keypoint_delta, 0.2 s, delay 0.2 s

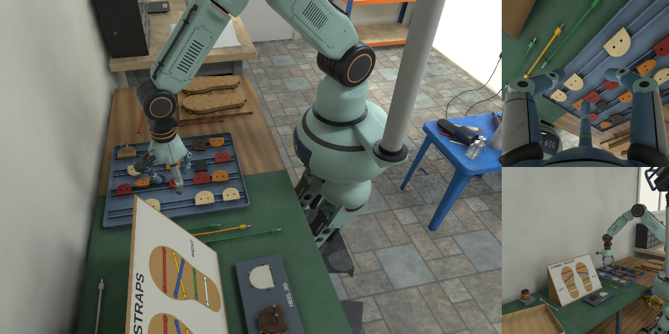R -205 663 648, 1 100 -1, -45 1 89, 68, tips 0 -42 146, 36 21 146, -36 21 146. Base. Camera 797, 0 69 73, 100 0 0

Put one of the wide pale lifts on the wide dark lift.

R423517513480501488515500511t500500500i500500500m501499500 B500500500
